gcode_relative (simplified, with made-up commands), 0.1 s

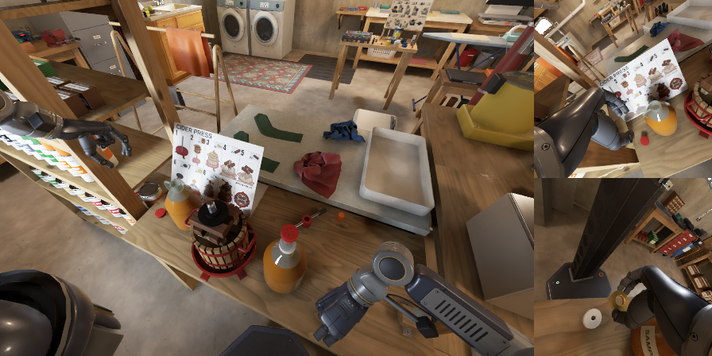R 196 -141 889, 0 0 -100, -67 75 0, 36, tips 14 20 124, 24 70 125, 6 71 126, -10 43 56, -22 42 50. L 480 470 1121, -2 -14 -99, -95 30 -3, 37, tips 15 -21 124, 24 -73 126, 6 -73 125, -10 -40 66, -21 -39 60. Base. Camera 111 10 1493, 67 8 -74, 12 -99 0

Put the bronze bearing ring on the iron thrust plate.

T1 G91 G1 X0.1 Y20.6 Z15.8 A-0.3 B-0.1 C-1.8 S20.8
T2 G91 G1 X0.0 Y0.0 Z0.0 A0.0 B0.0 C0.0 S36.8
